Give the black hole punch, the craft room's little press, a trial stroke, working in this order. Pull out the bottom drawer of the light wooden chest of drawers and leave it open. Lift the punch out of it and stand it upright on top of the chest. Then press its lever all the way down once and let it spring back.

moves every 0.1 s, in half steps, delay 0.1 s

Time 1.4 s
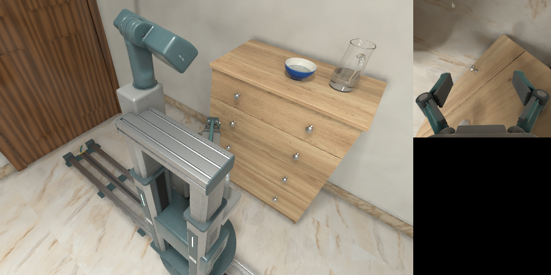C545 R519787512502600502488498599096e516722487

hold
B500502500
B500508500
B500516500
B500525500
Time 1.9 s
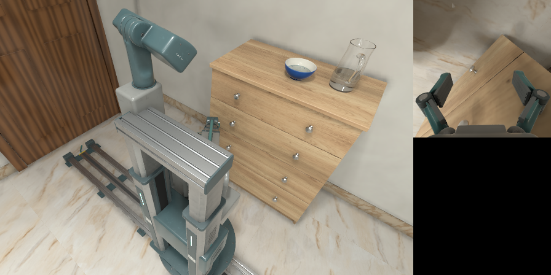C545 R518786514502600502488498599096e515722488

B500532500
B500540500
B500546500
B500553500
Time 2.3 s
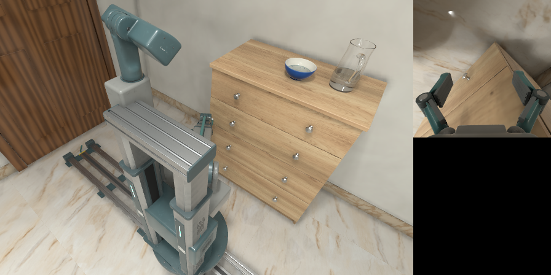C545 R507786522502600502488498599096e505722496

B500558500
B500563500
B500566500
B500569500
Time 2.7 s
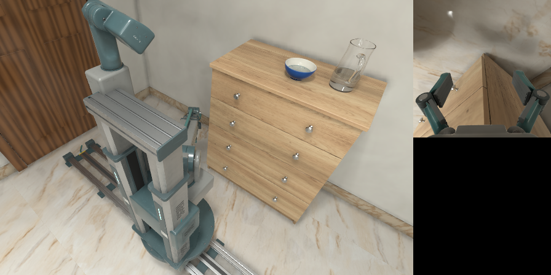C545 R487786538502600502488498599096e486722511

B500572500
B500573500
B500574500
B500573500
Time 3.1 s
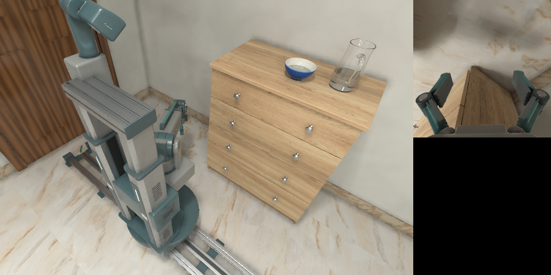C545 R463786557502600502488498599096e463722529

B500571500
B500569500
B500566500
B500562500
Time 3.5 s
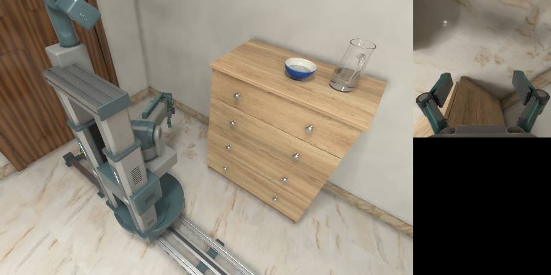C545 R439786575502600502488498599096e439722548

B500556500
B500550500
B500544500
B500538500
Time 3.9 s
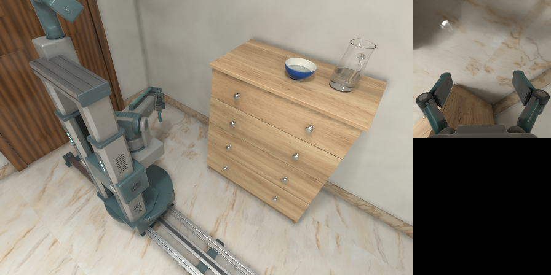C545 R421787589502600502488498599096e420722563

B500530500
B500522500
B500514500
B500507500
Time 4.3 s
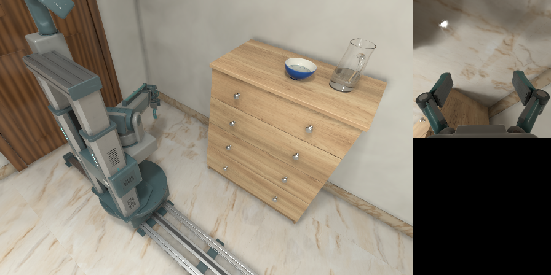C545 R411787597502600502488498599096e409722571

hold
hold
R508504494
R518512486501502499497
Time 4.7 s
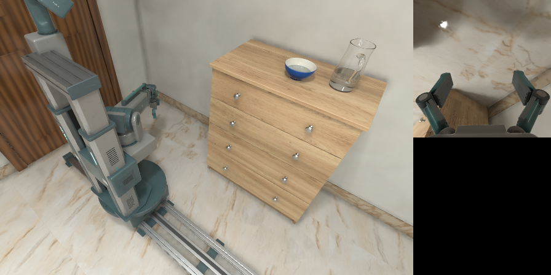C545 R411786597502600502488498599096e408722572

R537524471500506497500
R556536456501510496500
R579550437503512494497
R598560422504516493493
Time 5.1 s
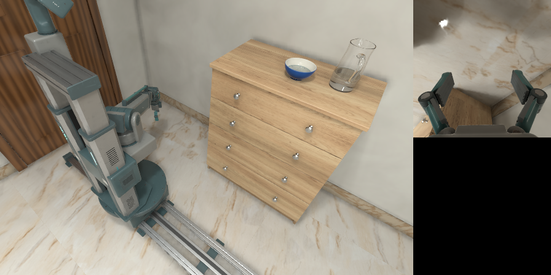C545 R417790593503600503492498600092e411724569

R611568411504518493500
R617570407504518490497
R622568402504520490500
R624566399504520490496
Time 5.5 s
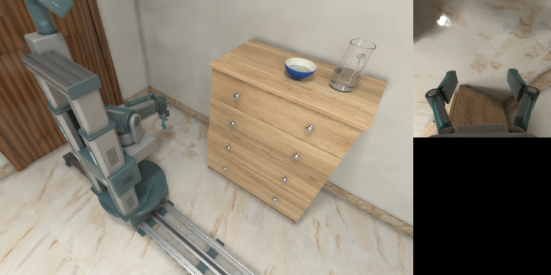C545 R434801580507600504501496600083e422732557

R625560395504520490500
R627556394504520490497
R627550391504520490500
R628544389504520490496
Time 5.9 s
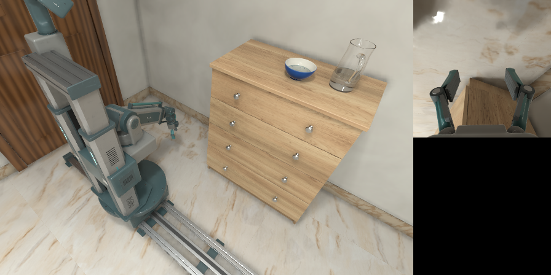C545 R453810564512599506511493599076e434740543

R628538387504520490500
R629532385504520490497
R628526384504520490500
R628522384505520488497
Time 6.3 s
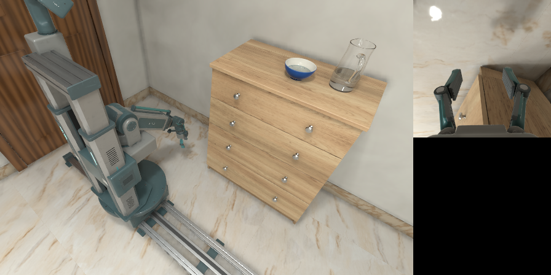C545 R473816546517598507521489597069e448745529

R628516381505520488500
R629510379507520490496
R629504379507520490500
R628500378507520490497
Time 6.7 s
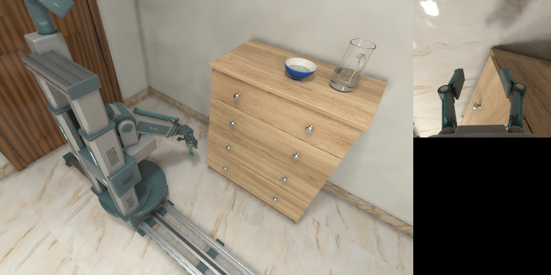C545 R492819528522597509531484594061e461748514

R629498379505520491500
R630496381505520491497
R632496382505520491500
R633496383504518490500
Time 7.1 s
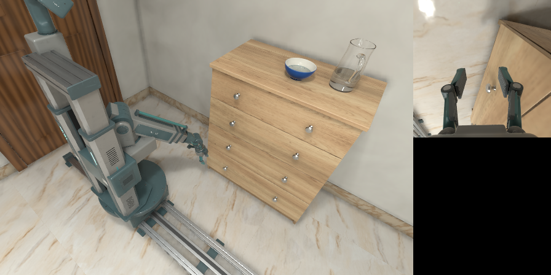C545 R511818510527596510539479590055e475749499

R636496386504518490497
R639498389505516491495
R641498390504516493500
R644498393504514493500
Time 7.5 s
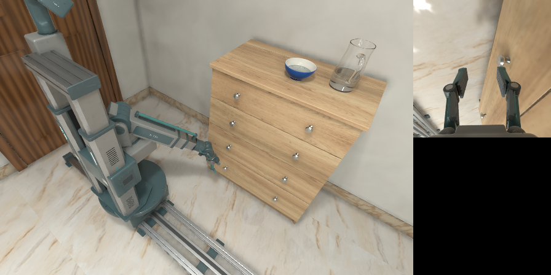C545 R532818493532594510547475585050e490751485

R645500397504514493500
R645500400503512494496
R647500404504512496500
R649500405504510496500
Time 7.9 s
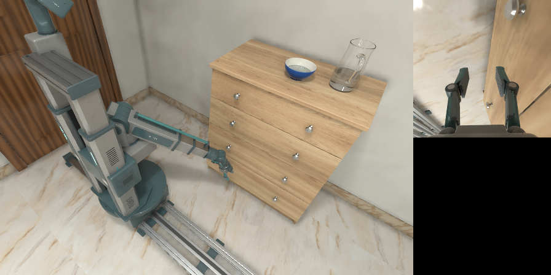C545 R554818477536593510552472581046e509753472

R650502407504510496500
R650502410503508494496
R653502412501508496500
R653502415503508497500
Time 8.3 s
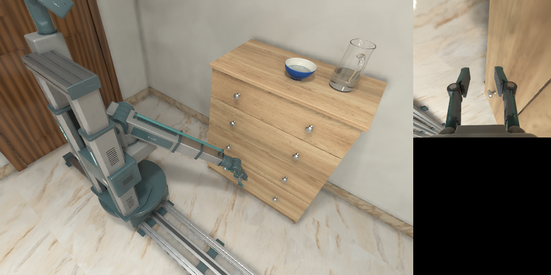C545 R577819463538592510555469578042e530755460

R652502417503506497500
R648504421503506497500
R634502430
R615504442501504499497
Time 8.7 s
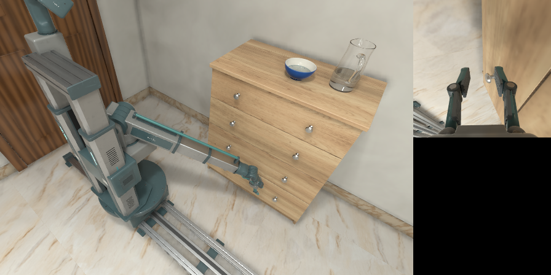C545 R600819450540591510557467575042e552757449

R586502456
R560500470501502499500
R533500484
hold
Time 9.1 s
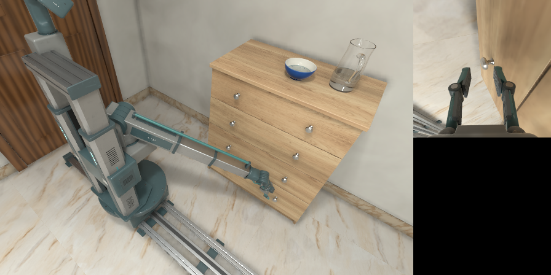C545 R614819443540591510558466574039e567758442

hold
hold
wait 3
R508508500
R517518499
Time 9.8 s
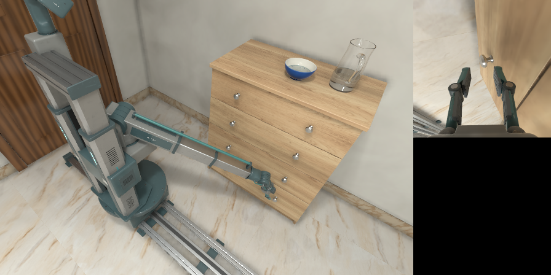C545 R615819443541591510558466574039e569758441

R532532497
R544544497
R545548495
R538548497
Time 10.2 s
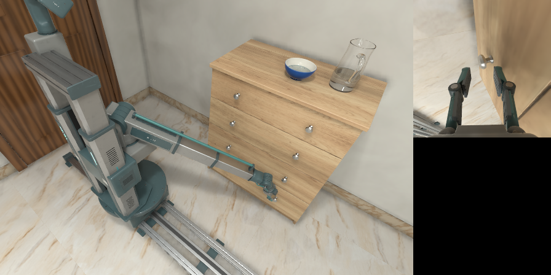C545 R620824442540591510558466574039e573762440

R524544497
R513540501
R506536500
R501532501
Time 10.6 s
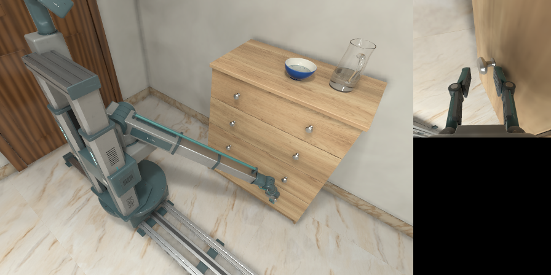C545 R624831442541591510558466574039e578768440

R501524501
hold
hold
R500502500499500499461
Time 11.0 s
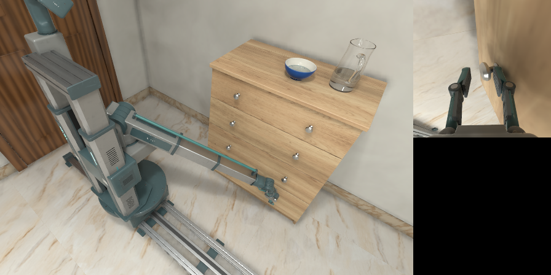C545 R624834442541591510558466574039e578772440

hold
R500500500
R500500500500500500500
hold
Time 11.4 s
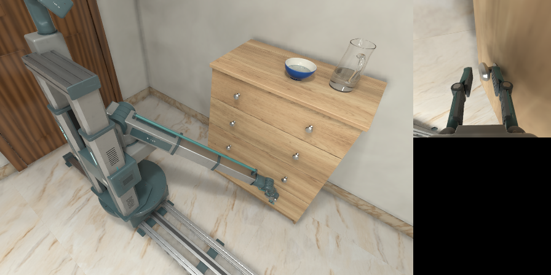C545 R624834442541590510557465574028e578772440

hold
hold
hold
R494506492
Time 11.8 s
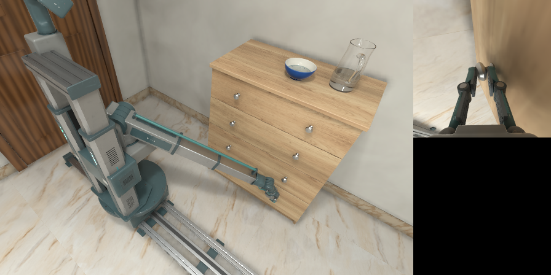C545 R625833443541590511557465575018e579772441

hold
R492504490
R489504485
R483504480
R476504467
R465504455
R450504436
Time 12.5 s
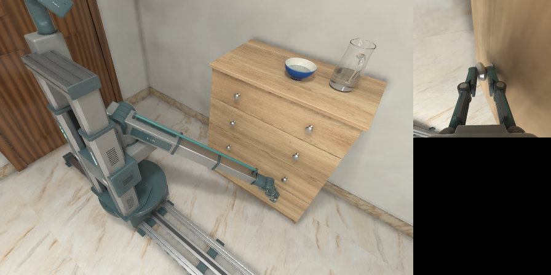C545 R624833443541590511556465575018e579772441

R436504419
R421504400
R411504386
R405504378
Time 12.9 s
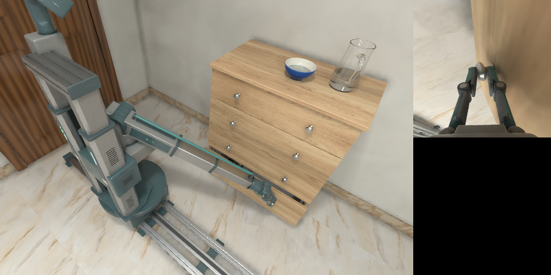C545 R617833433541590511556465575018e572772433

R402504373
R401504371
R401504371
R401504371
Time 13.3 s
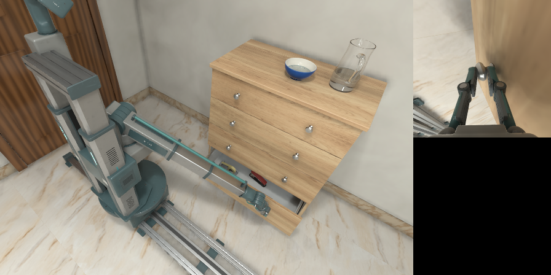C545 R604833417541590511556465575018e561771419

R401504371
R401504371
R401504371
R405504375
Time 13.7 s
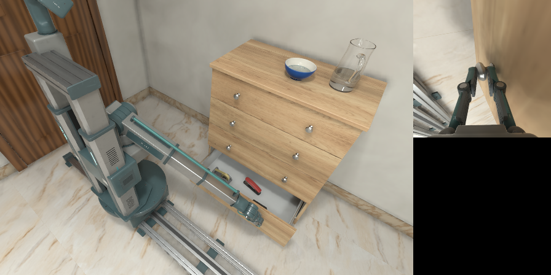C545 R591833400541590511556465575018e548771405

R410504382
R420504395
R431504410
R446504429
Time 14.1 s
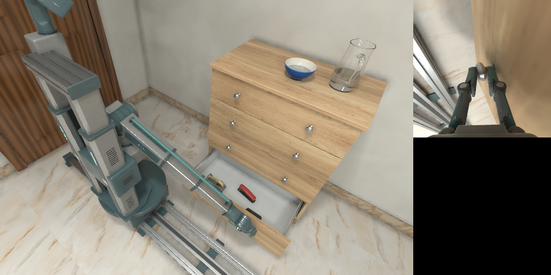C545 R579833385541590511556465575018e537771391

R459504447
R473504462
hold
hold
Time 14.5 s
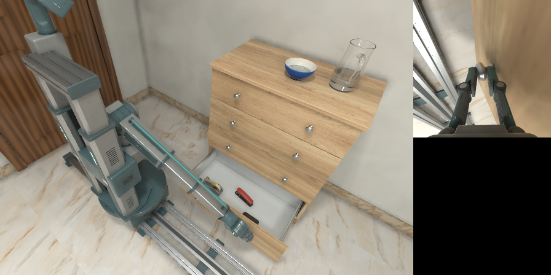C545 R575833379541590511556465575018e533771385

hold
hold
R488504484499504501522
hold
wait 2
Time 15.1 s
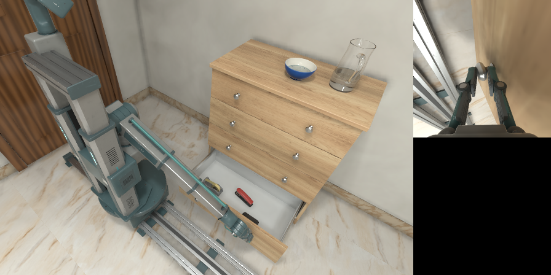C545 R574834378541590511556465575024e532771385

hold
hold
R499494499
R499482499
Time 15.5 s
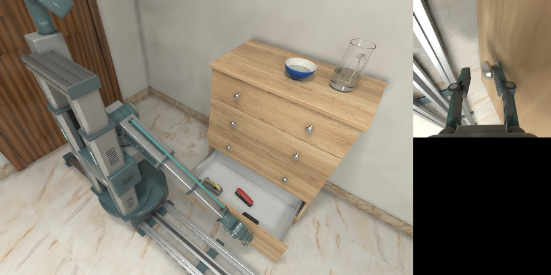C545 R573834377541591510558466574040e531771383

R499458499
R499428499
R497398497
R497374494
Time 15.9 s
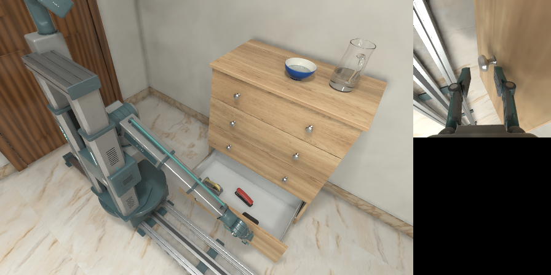C545 R573827377541591510558466574040e531766383

R493362502499500501497
R492358515496500502500
R488372543490500505489
R487398580483500509500
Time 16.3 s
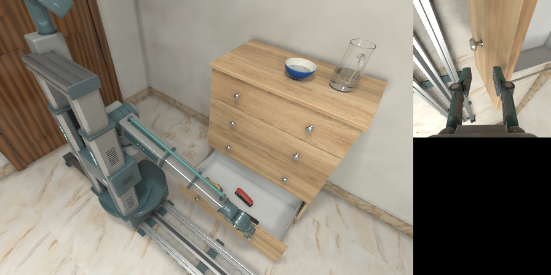C545 R572806377540591509558467575035e530748384

R482432611478500512488
R483460631474500514500
R482492638474500514489
R484522637474498514500
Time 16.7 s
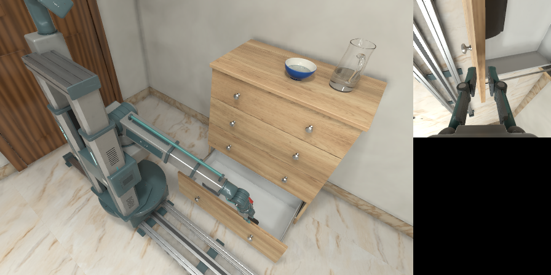C545 R570795394534594498560480578018e529735402

R485556627478498512494
R487584612482498511500
R488606600488500508500
R490620588490500505500
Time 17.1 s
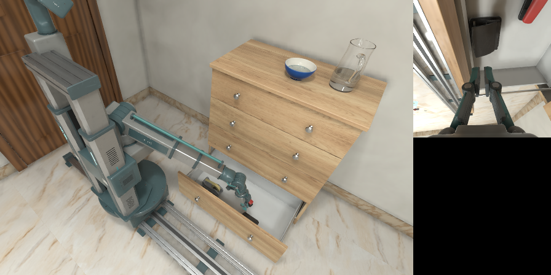C545 R567804413528595487560493580007e529739426

R491622578493500505493
R490618570493500505500
R493602558
R493578543494500503500
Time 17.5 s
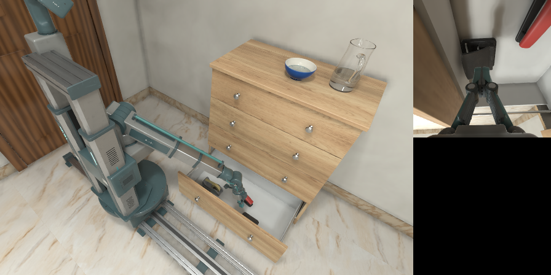C545 R566822425526595483560498580000e529755439

R496550529
R498526514
hold
R500504503
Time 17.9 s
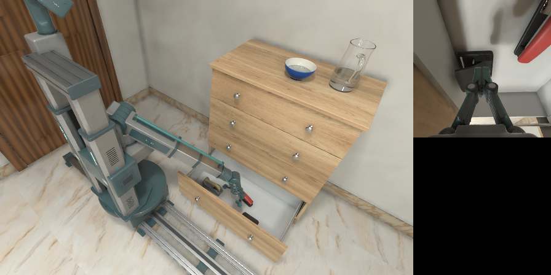C545 R565830430525595481560500580000e530764445

hold
hold
R503512500
R508526500
R516548501
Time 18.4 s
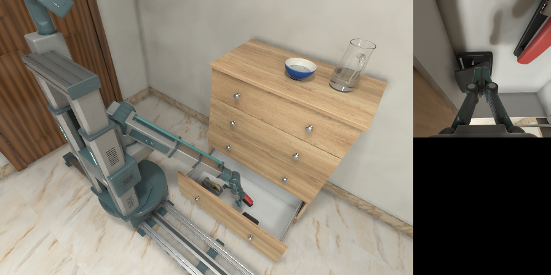C545 R565831430525595481560500580000e530764445

R521566500
R521572500
R518572501
R514564499
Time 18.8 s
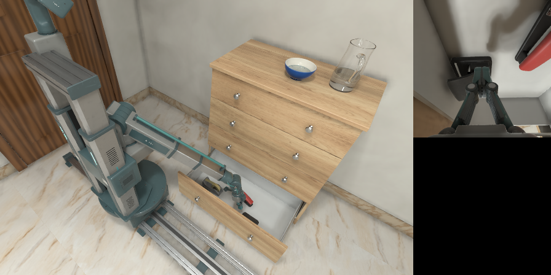C545 R568839430525595481560500580000e533772445

R510554498
R512538492
R518524489
R529512489
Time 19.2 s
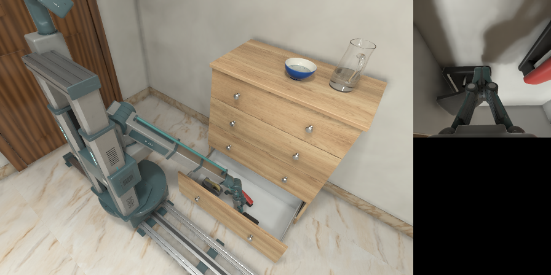C545 R570848430525595481560500580000e535780444

R538504491
R544502497
R548500498
R551500498
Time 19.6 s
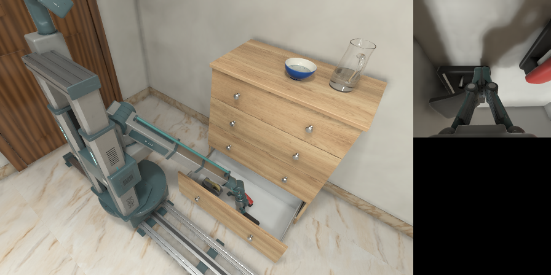C545 R575849429524595481560500580000e540782443

R552500496
R552500493
R552500491
R546500491
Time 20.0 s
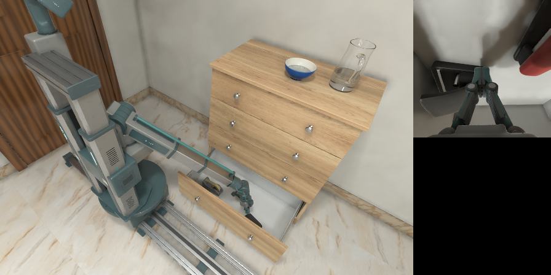C545 R582849428524595481560500580000e547782443

R539500490
R522492493
R506480500500502500500
R493462505500506500500
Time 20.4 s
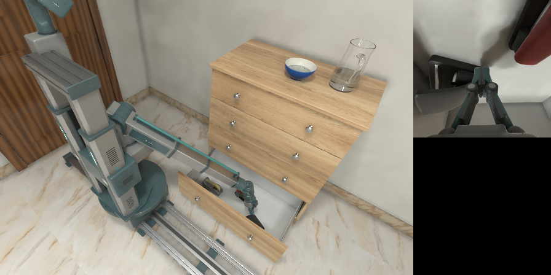C545 R588849427525595481560500580000e553782442

R486446509499512501500
R488434508499524501500
R492428503496534502524
R491434495496542502500
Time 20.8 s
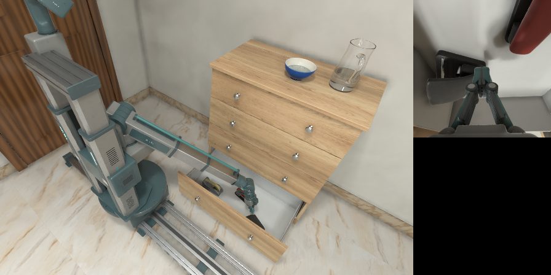C545 R587842428523595480564501577000e552776443

R488446486493546502540
R485462478493548502540
R480476474492550500540
R480486471493546499540
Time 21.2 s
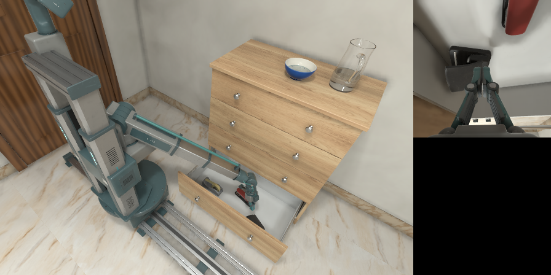C545 R585833427517595473580503560004e554768446

R480492471493542499540
R483496477494532500540
R488498484497524500540
R492500490497514500538
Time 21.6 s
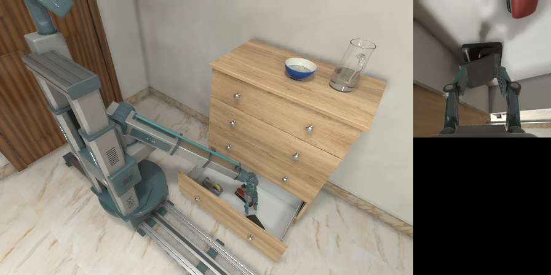C545 R582831422510594466592505539057e555767445

hold
hold
R500500500
hold
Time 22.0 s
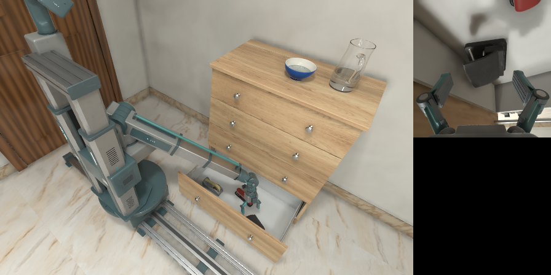C545 R581831421508593464594505534095e555767445

hold
R504504490500496500500
R509512478499492499500
R518522460496486499500
R524530447494482497500
R527536438494480497500
